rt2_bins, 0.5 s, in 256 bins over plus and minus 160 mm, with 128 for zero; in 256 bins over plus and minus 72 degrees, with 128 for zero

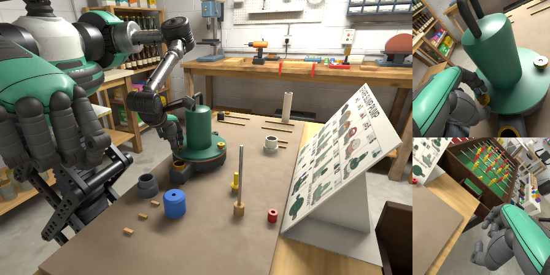R 535 -360 1124, 0 1 -100, 100 7 0, 14, tips 18 26 107, 17 68 108, 7 43 74, -10 41 66, -22 39 60. L 390 72 911, 12 14 -98, 37 -92 -9, 27, tips 15 -25 124, 24 -68 125, 7 -68 125, -10 -40 65, -21 -40 59. Base. Camera 753 -484 1254, -38 82 -43, 91 41 -3

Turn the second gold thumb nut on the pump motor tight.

0 128 128 128 128 128 128 217 128 128 128 128 128 128 128 128 128 128 128 128 128 128 128 129 127 128 127 128 236 206 128 125 128 128 131 128 128 132 128 128 128 128 128 128 128 128 128 128
